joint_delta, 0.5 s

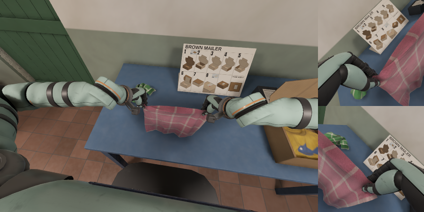R joints 66 66 -78 139 58 -80 115, 368 -121 268, 0 17 -99, 98 18 3, 0, tips 13 34 105, 17 43 106, 4 40 106. L joints 48 62 -59 139 61 -85 101, 367 118 267, 0 -17 -98, -97 25 -4, 0, tips 13 -33 105, 18 -43 106, 3 -37 105. Torso joints 383. Base. Head 9 54. Camera 73 11 704, 56 9 -82, 15 -99 0

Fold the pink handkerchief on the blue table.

R484497494513480487516500t501514495i499491497m500495497 L464485483501445503504501t501488496i499508497m500502499
